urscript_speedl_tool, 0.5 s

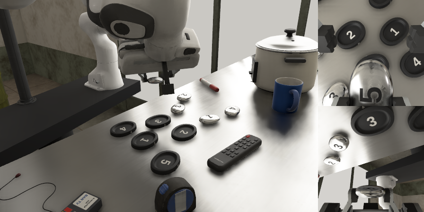R -14 227 707, -13 80 58, -98 0 -22, 64. L -27 255 769, 13 80 -58, -98 0 -22, 43. Camera 387, -2 42 91, 100 4 0

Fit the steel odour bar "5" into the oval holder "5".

speedl(in_tool([-0.021, -0.001, 0.065, 0.00, 0.00, 0.00]), a=5) # right
rq_move(51) # right
speedl(in_tool([0.000, 0.000, 0.000, 0.00, 0.00, 0.00]), a=5) # left
rq_move(137) # left
